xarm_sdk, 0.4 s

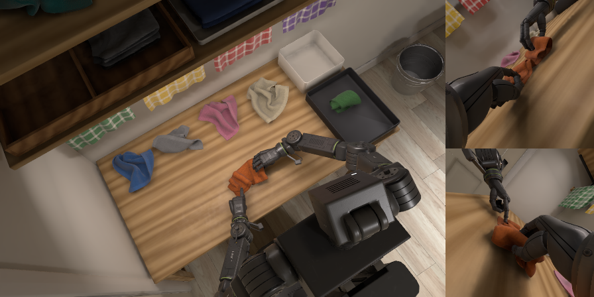R 454 -32 826, 6 54 -84, 9 83 55, 10, tips 14 32 102, 17 54 105, 3 54 104, -11 51 103, -24 52 92. L 382 110 801, 34 -15 -93, -85 37 -37, 0, tips 28 -65 79, 24 -92 102, 5 -34 54, -8 -32 49, -19 -32 46. Base. Camera 57 228 2288, 36 -11 -93, -51 -85 -10
right.set_servo_cartesian([454.4, -31.8, 826.0, 146.8, 0.1, 174.0])
right.set_gripper_position(107)
right.move_thumb(13.7, 31.6, 102.4)
right.move_index(17.4, 54.3, 104.7)
right.move_middle(3.1, 54.5, 104.2)
right.move_ring(-11.1, 51.4, 102.6)
right.move_little(-23.6, 52.2, 92.1)
left.set_servo_cartesian([382.0, 110.3, 801.1, -158.4, -0.2, -113.7])
left.set_gripper_position(0)
left.move_thumb(27.6, -65.2, 79.0)
left.move_index(24.2, -92.2, 102.4)
left.move_middle(4.9, -33.7, 54.1)
left.move_ring(-8.2, -31.9, 49.3)
left.move_little(-18.7, -31.7, 45.5)
base.move(0.0, 0.0, 0.0)

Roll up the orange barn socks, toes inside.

right.set_servo_cartesian([454.7, -38.3, 826.3, 148.8, 0.0, 174.0])
right.set_gripper_position(0)
right.move_thumb(13.7, 39.4, 99.6)
right.move_index(17.2, 47.4, 102.7)
right.move_middle(3.2, 52.1, 103.3)
right.move_ring(-10.9, 50.8, 101.7)
right.move_little(-23.4, 53.0, 92.1)
left.set_servo_cartesian([384.5, 111.8, 792.6, -158.4, -0.2, -114.0])
left.move_middle(4.9, -33.7, 54.0)
left.move_ring(-8.2, -31.7, 49.4)
left.move_little(-18.6, -31.7, 45.5)
base.move(-0.1, -0.1, 0.0)
